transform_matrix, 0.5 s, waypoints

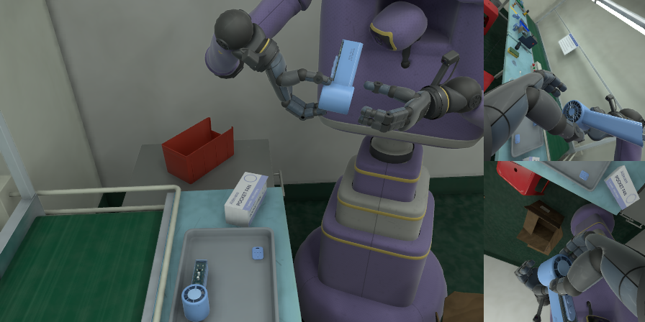R 450 -129 400, -14 99 -9, -12 -10 -99, 45, tips 17 11 106, 26 71 107, 7 71 107. L 438 -43 394, 14 -98 13, -98 -12 18, 75, tips 17 5 105, 26 -86 107, 7 -86 107. Camera 1163 26 761, -74 -34 -58, -39 92 -4
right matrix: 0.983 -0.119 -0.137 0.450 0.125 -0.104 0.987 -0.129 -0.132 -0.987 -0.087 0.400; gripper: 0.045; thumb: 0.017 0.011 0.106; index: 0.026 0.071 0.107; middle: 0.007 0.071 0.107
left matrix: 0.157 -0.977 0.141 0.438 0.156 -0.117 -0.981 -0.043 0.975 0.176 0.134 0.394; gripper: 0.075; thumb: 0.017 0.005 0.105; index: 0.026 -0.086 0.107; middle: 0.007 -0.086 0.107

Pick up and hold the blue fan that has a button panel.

right matrix: 0.983 -0.117 -0.139 0.450 0.127 -0.104 0.986 -0.128 -0.130 -0.988 -0.087 0.399; gripper: 0.030; thumb: 0.019 0.040 0.099; index: 0.026 0.050 0.102; middle: 0.007 0.059 0.105
left matrix: 0.157 -0.977 0.141 0.438 0.156 -0.117 -0.981 -0.042 0.975 0.176 0.134 0.395; index: 0.026 -0.085 0.107; middle: 0.007 -0.085 0.107
